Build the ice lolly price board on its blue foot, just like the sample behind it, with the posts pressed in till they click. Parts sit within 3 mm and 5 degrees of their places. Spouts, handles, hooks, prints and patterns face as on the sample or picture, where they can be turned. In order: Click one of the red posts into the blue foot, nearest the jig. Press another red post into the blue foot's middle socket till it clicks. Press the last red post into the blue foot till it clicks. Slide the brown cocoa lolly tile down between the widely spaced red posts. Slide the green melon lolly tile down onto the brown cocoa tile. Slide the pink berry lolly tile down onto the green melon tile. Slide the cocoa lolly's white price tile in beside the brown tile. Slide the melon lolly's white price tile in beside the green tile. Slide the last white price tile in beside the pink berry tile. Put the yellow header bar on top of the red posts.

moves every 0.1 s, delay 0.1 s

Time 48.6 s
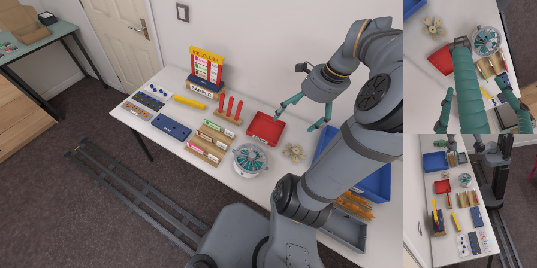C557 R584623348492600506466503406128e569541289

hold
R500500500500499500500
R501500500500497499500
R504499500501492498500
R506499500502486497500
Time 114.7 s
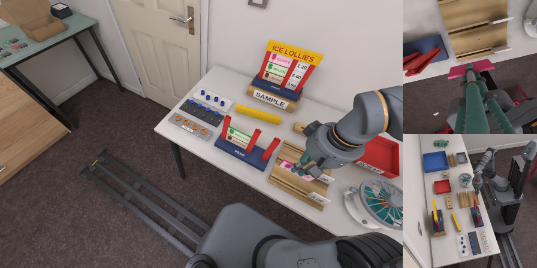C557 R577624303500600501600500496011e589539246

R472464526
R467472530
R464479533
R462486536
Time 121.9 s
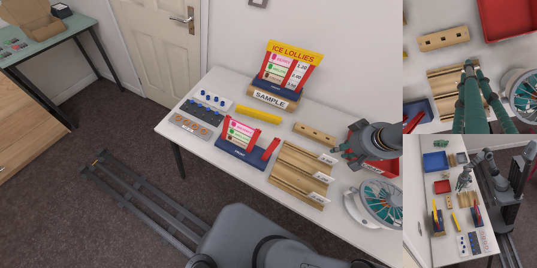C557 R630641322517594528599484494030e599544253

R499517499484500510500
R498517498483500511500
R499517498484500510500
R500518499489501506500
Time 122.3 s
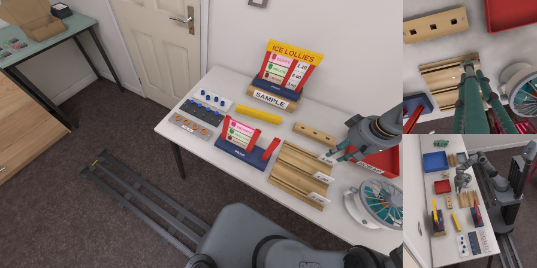C557 R629649322502600504600498497030e606550269

R500518499495501502500
R499515499499500500500
R500511500501500500479
R500506500
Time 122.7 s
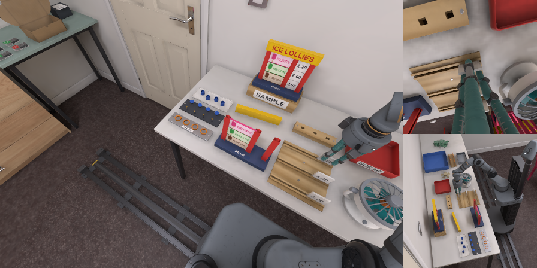C557 R629655322500600500600500496029e609553274

R500503500500500500500
R500500500
hold
hold
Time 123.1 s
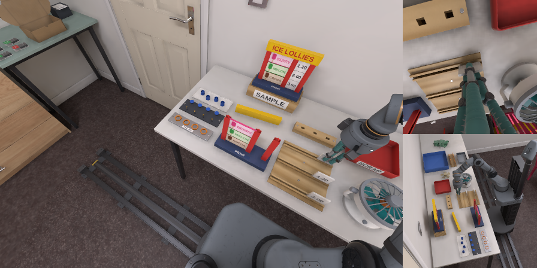C557 R629656321500600500600500496012e609553274

hold
R500500500500500500496
hold
hold
hold
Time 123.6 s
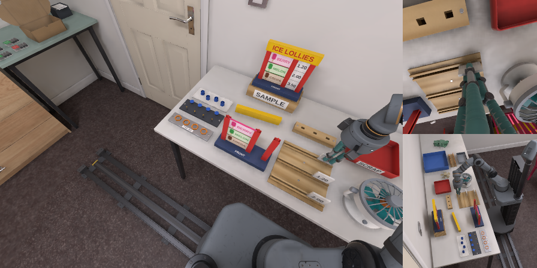C557 R629656321500600500600500496011e609553274

hold
R500494500
R500487500
R499474500
R498463500
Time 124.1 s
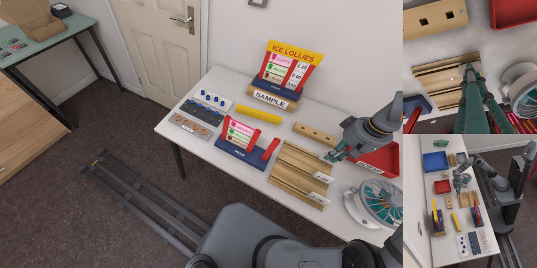C557 R629650321500600500600500496011e607551272

R494454501
R490451501
R484451502
R478454502
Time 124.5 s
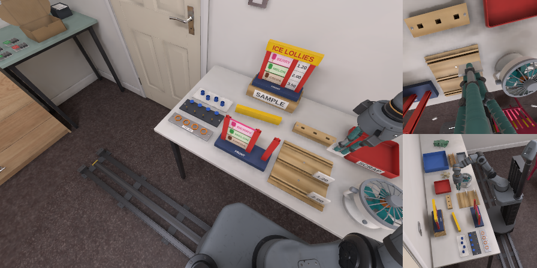C557 R624627322500600501600500496011e603546268

R470458502
R463463503
R456471504
R452479505
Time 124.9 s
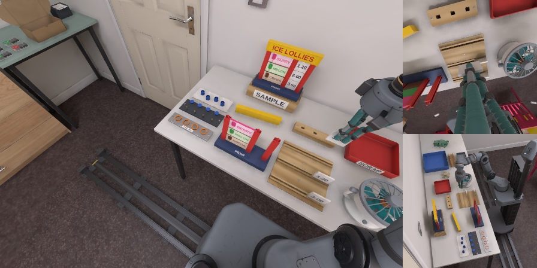C557 R610613323500600501600500496011e595542266

R450486505
R448491505
R447495505
R447498505
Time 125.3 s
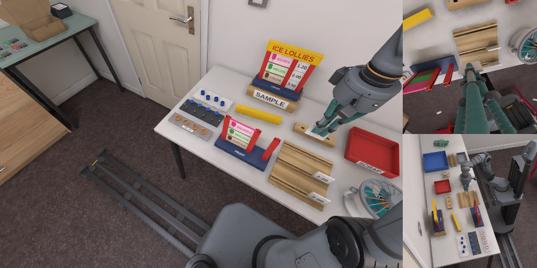C557 R585609325500600500600500496011e588541266

R447500505
R448500505
R452500504
R458500504
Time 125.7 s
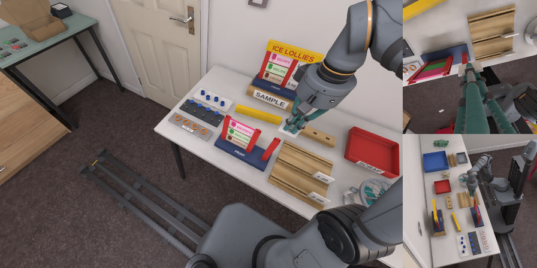C557 R564609327500600500600500496011e581540270

R471500503
R482500502
R492500501
hold
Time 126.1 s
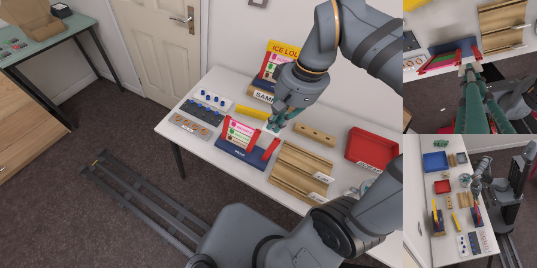C557 R557609328500600500600500496011e578541273

R500500500
hold
R501501500
R501505500
R502509500
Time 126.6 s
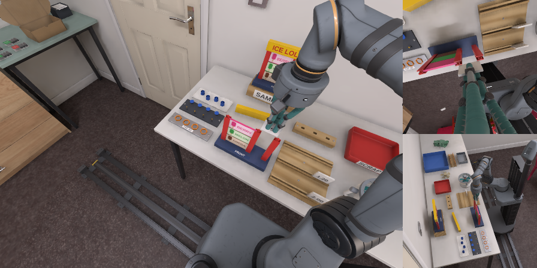C557 R557610328500600500600500496011e578541273

R502512500501499500500
R501514500e504505499
R500516500e502503501
R500519499e501502500
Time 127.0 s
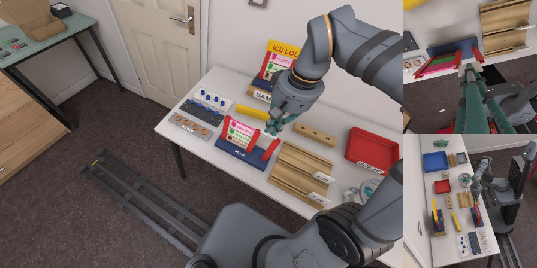C557 R557616328500600500600500497011e579542273

R500527501
R500535500
R501539500
R500541500
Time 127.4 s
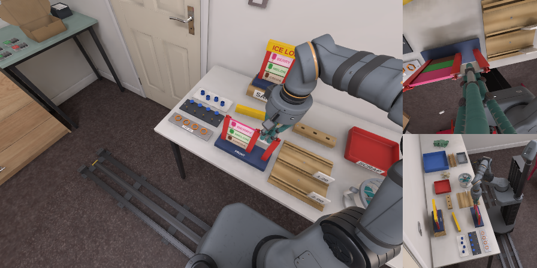C557 R557630328500600500600500497011e578543274

R500541500500500500500
R500539500
R500532500
R501524500
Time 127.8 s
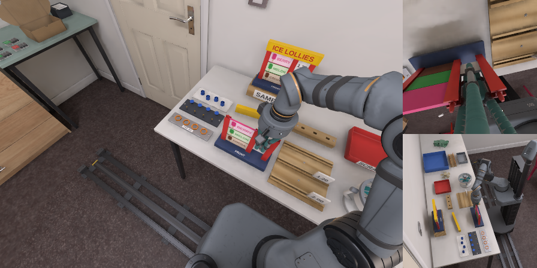C557 R557646328500600500600500497011e577546279

R500516500
R500510501
R500505501
hold
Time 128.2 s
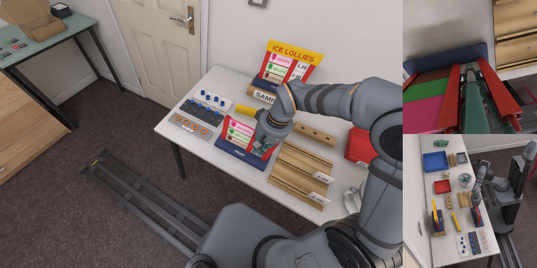C557 R557651328500600500600500497011e576547281

hold
R501500500500500500510
R501500500500500500507
hold
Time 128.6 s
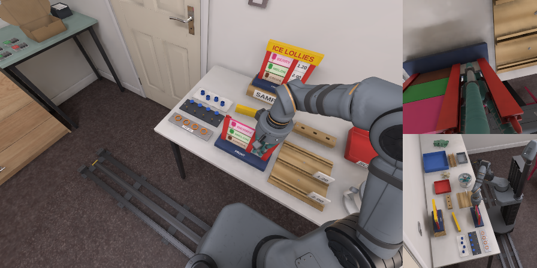C557 R557651328500600500600500497018e576547281

hold
R500496500
R499490500
R499478500
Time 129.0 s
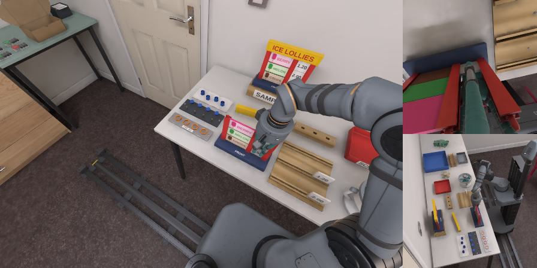C557 R557649328500600500600500497018e576547280

R500464499
R500453500
R500447500
R500444500
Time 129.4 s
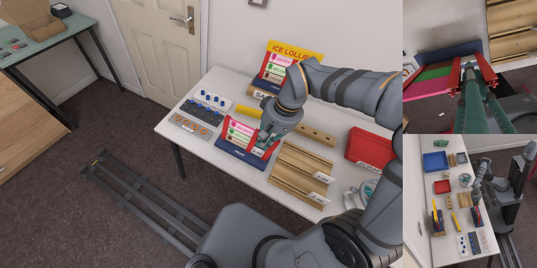C557 R557631328500600501600500497019e579543274

R500444499500500499500
R508454492502500498511
R521471481503500497500
R532491471503501497500
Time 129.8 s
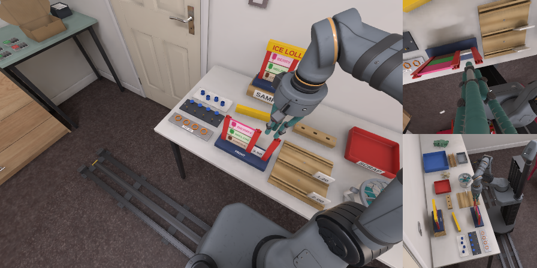C557 R563611322502600505600498497027e582540266

R537511467503500497500
R537524466503500497500
R537527466504500497500
R537526466504500497500
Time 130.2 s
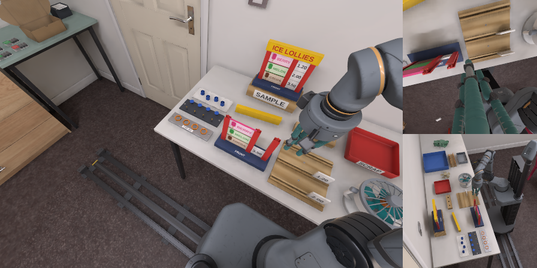C557 R579621308506599511600494497029e589539246

R538526465503500497500
R537526466503500498500
R537526466504500498500
R535525467504501497500
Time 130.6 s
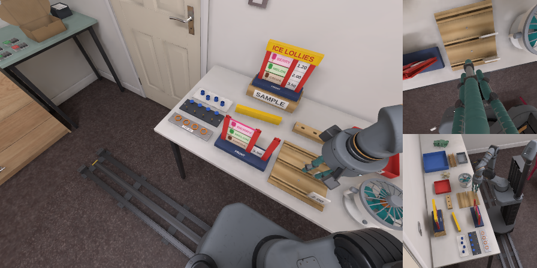C557 R595632294509598517600491496030e592540227

R533523469503501497500
R527519475502500498500
R518513483502500498500
R510507492
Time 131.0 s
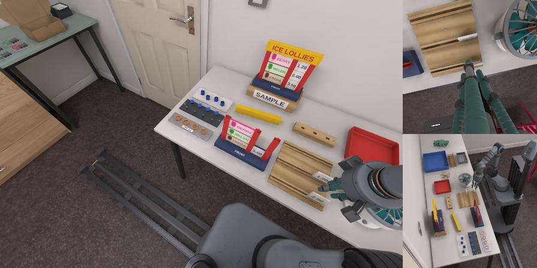C557 R605639284512597521599488495030e589540217

R503502497
R501500500e492494506
hold
hold
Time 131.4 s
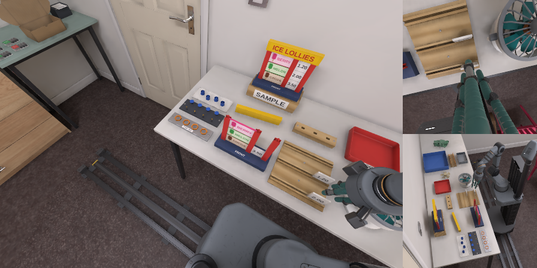C557 R606640284513597520599488495030e587539218

hold
hold
R500506500497500502500
R498511498493500505500
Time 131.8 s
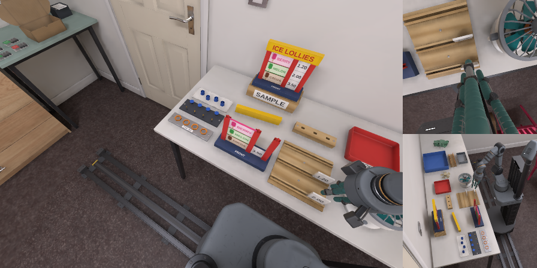C557 R606640284512597519599489495030e587539220

R498520500488500508500
R499526501486500509500
R499525500489500507500
R499521499495500503500
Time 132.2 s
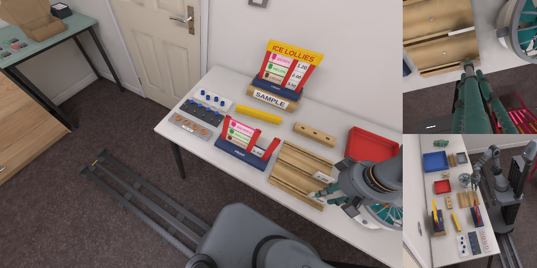C557 R605650284500600501600500496030e592541236

R500517499
R500512499500500500479
R500507500
hold
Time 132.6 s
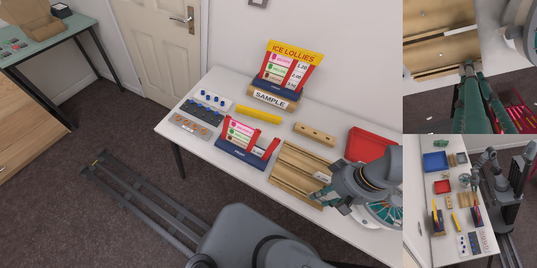C557 R605656284500600500600500496023e594542241

hold
hold
hold
hold
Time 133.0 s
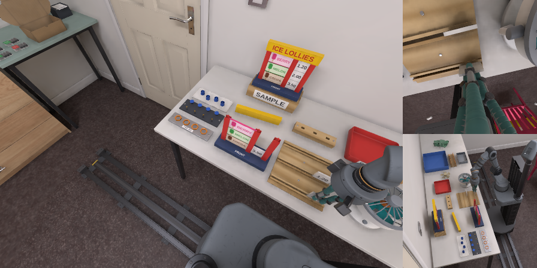C557 R605656284500600500600500496012e594542241

R500500501500500500496
hold
hold
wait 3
R500494500
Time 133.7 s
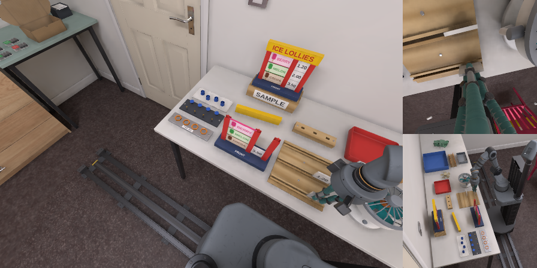C557 R605656284500600500600500496011e594543241

R500485500
R500472501
R499461501
R495453504
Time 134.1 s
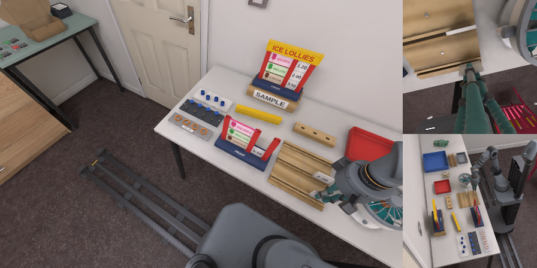C557 R605647284500600501600500496011e592540235

R491449507
R487449512
R482452517
R475459523499500500500
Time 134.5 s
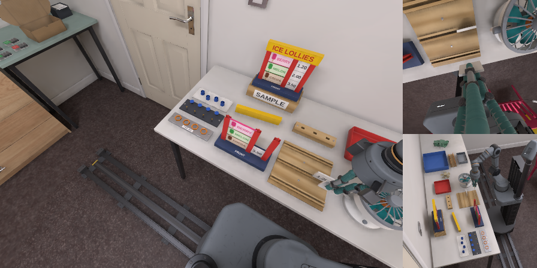C557 R601626288500600501600500496011e591539231

R469465528
R465473532
R462480535500500500500
R461488537
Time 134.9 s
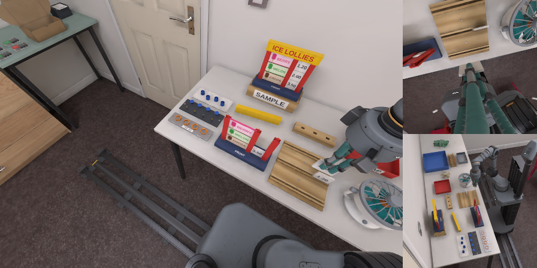C557 R587611300500600500600500496011e590539243

R459493538
R458497538
R460499537
R463500535
